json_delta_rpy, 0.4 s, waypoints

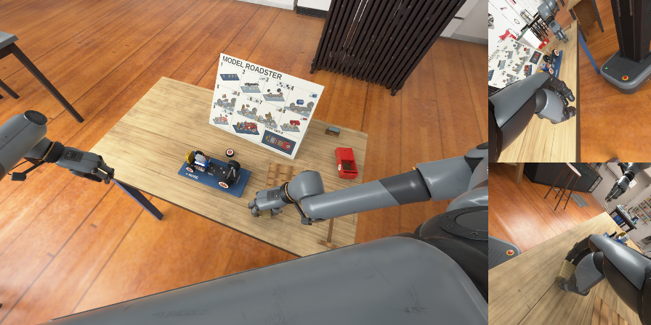R 341 -139 21, 0 0 -100, 28 96 0, 36, tips 17 20 123, 26 72 124, 6 72 124, -13 40 63. L 548 387 104, -1 1 -100, 17 98 0, 11, tips 17 -41 123, 25 -68 125, 6 -68 125, -14 -43 56. Base. Head -13 58. Camera 118 -15 735, 52 -12 -85, -22 -98 0

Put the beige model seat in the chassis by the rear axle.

{"right": {"position": {"x": 8.0, "y": 11.2, "z": 48.3}, "rotation": {"roll": 0.0, "pitch": 0.0, "yaw": -4.9}, "grip": 0.22, "thumb": {"thumb_x": 4.3, "thumb_y": 36.8, "thumb_z": -12.1}, "index": {"index_x": -2.0, "index_y": -19.8, "index_z": -5.0}, "middle": {"middle_x": 0.0, "middle_y": -19.8, "middle_z": -6.8}, "ring": {"ring_x": 0.0, "ring_y": 1.0, "ring_z": -4.9}}, "left": {"position": {"x": 0.0, "y": 0.2, "z": 0.0}, "thumb": {"thumb_x": -0.1, "thumb_y": 0.0, "thumb_z": 0.0}, "index": {"index_x": 0.3, "index_y": 0.7, "index_z": 0.5}, "ring": {"ring_x": 0.2, "ring_y": 0.4, "ring_z": 0.0}}, "head": {"pan": 0.2, "tilt": 0.0}}
